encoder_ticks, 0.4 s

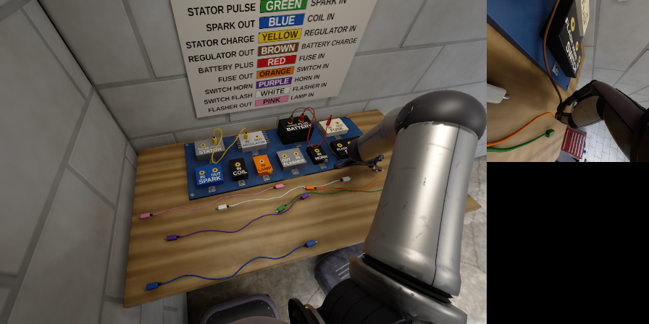R joints 126 36 -19 87 65 35 -93, 425 -574 47, -39 -51 -77, 80 -60 0, 3, tips 13 27 104, 13 49 106, 5 37 56, -8 35 49. Torso joints 797. Base. Head -14 52. Camera 124 -21 613, 60 -15 -78, -25 -97 0
3479,2454,1831,3042,2791,2443,994,3,13,27,104,13,49,106,5,37,56,-8,35,49,797,0,0,2048,1887,2634

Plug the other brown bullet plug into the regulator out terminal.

3572,2480,1861,3051,2957,2401,926,0,14,34,103,14,42,104,5,36,56,-8,34,50,797,0,0,2048,1887,2634
